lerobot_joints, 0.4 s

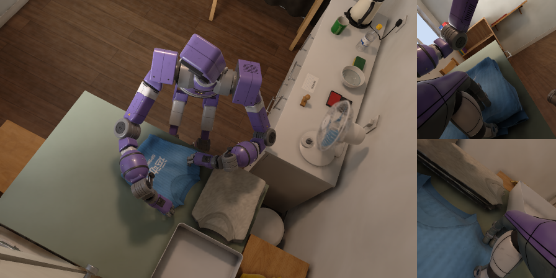R joints 83 26 -47 69 76 -71 -45, 606 -88 818, 0 1 -100, 34 94 1, 44, tips 15 17 124, 21 75 126, 4 76 125, -13 77 122. L joints 53 36 -34 118 84 -79 -49, 364 36 831, -4 -21 -98, 16 96 -22, 33, tips 15 -23 124, 21 -70 125, 4 -71 125, -13 -71 122. Torso joints 383. Base. Camera 948 -108 2426, -41 11 -91, -10 98 16
{"right_j1.pos": 83.1, "right_j2.pos": 25.5, "right_j3.pos": -46.5, "right_j4.pos": 69.2, "right_j5.pos": 76.2, "right_j6.pos": -70.8, "right_j7.pos": -45.0, "right_grip.pos": 46, "right_thumb_x.pos": 15.3, "right_thumb_y.pos": 16.9, "right_thumb_z.pos": 124.2, "right_index_x.pos": 21.1, "right_index_y.pos": 75.2, "right_index_z.pos": 125.5, "right_middle_x.pos": 4.1, "right_middle_y.pos": 76.1, "right_middle_z.pos": 125.0, "right_ring_x.pos": -12.8, "right_ring_y.pos": 76.6, "right_ring_z.pos": 121.7, "left_j1.pos": 52.9, "left_j2.pos": 35.7, "left_j3.pos": -34.3, "left_j4.pos": 117.9, "left_j5.pos": 83.6, "left_j6.pos": -79.3, "left_j7.pos": -49.0, "left_grip.pos": 34, "left_thumb_x.pos": 15.1, "left_thumb_y.pos": -22.8, "left_thumb_z.pos": 124.4, "left_index_x.pos": 20.8, "left_index_y.pos": -70.2, "left_index_z.pos": 125.5, "left_middle_x.pos": 4.1, "left_middle_y.pos": -70.6, "left_middle_z.pos": 125.2, "left_ring_x.pos": -12.7, "left_ring_y.pos": -71.1, "left_ring_z.pos": 122.0, "t1.pos": 382.6, "forward.pos": 0.0, "left.pos": 0.0, "turn_left.pos": 0.0}

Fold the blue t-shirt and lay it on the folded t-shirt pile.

{"right_j1.pos": 82.7, "right_j2.pos": 25.4, "right_j3.pos": -46.4, "right_j4.pos": 68.6, "right_j5.pos": 76.5, "right_j6.pos": -70.4, "right_j7.pos": -45.8, "right_grip.pos": 22, "right_thumb_x.pos": 14.8, "right_thumb_y.pos": 21.8, "right_thumb_z.pos": 124.2, "right_index_x.pos": 21.1, "right_index_y.pos": 66.0, "right_index_z.pos": 125.6, "right_middle_x.pos": 4.1, "right_middle_y.pos": 68.1, "right_middle_z.pos": 125.0, "right_ring_x.pos": -12.8, "right_ring_y.pos": 68.2, "right_ring_z.pos": 121.7, "left_j1.pos": 52.9, "left_j2.pos": 35.6, "left_j3.pos": -34.3, "left_j4.pos": 117.7, "left_j5.pos": 83.6, "left_j6.pos": -79.3, "left_j7.pos": -49.0, "left_grip.pos": 19, "left_thumb_x.pos": 15.1, "left_thumb_y.pos": -29.2, "left_thumb_z.pos": 124.4, "left_index_x.pos": 20.7, "left_index_y.pos": -61.8, "left_index_z.pos": 125.5, "left_middle_x.pos": 4.1, "left_middle_y.pos": -62.4, "left_middle_z.pos": 125.2, "left_ring_x.pos": -12.7, "left_ring_y.pos": -61.3, "left_ring_z.pos": 122.0, "t1.pos": 382.4, "forward.pos": 0.0, "left.pos": 0.0, "turn_left.pos": 0.0}
